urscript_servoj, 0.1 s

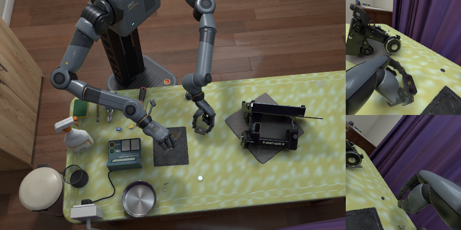R joints 0 66 -13 109 6 -30 60, 632 -404 883, 55 -6 -83, 83 -2 56, 0, tips 16 35 123, 24 57 125, 6 45 64, -14 43 57. L joints 79 8 -78 51 -141 44 -58, 668 -220 793, 22 -65 -73, -91 -40 8, 32, tips 17 -11 124, 26 -74 125, 6 -45 63, -14 -43 56. Torso joints 552. Camera 894 -682 1994, -28 32 -90, 77 64 -1
servoj([-0.0024, 1.1472, -0.2280, 1.9065, 0.1006, -0.5304, 1.0498]) # right
rq_move(255) # right
set_thumb([0.016, 0.035, 0.123]) # right
set_index([0.024, 0.057, 0.125]) # right
set_middle([0.006, 0.045, 0.064]) # right
set_ring([-0.014, 0.043, 0.057]) # right
servoj([1.3830, 0.1367, -1.3701, 0.8959, -2.4633, 0.7612, -1.0210]) # left
rq_move(170) # left
set_thumb([0.017, -0.011, 0.124]) # left
set_index([0.026, -0.074, 0.125]) # left
set_middle([0.006, -0.045, 0.063]) # left
set_ring([-0.014, -0.043, 0.056]) # left
set_torso([0.552])

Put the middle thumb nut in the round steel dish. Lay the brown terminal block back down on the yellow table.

servoj([0.0187, 1.0103, -0.1638, 1.8257, -0.0202, -0.6850, 1.1201]) # right
set_thumb([0.018, 0.042, 0.121]) # right
set_index([0.024, 0.050, 0.122]) # right
set_ring([-0.013, 0.043, 0.057]) # right
servoj([1.3657, 0.0520, -1.3844, 0.7859, -2.5235, 0.7569, -0.9625]) # left
rq_move(210) # left
set_thumb([0.022, -0.044, 0.117]) # left
set_index([0.023, -0.043, 0.115]) # left
set_ring([-0.013, -0.043, 0.056]) # left
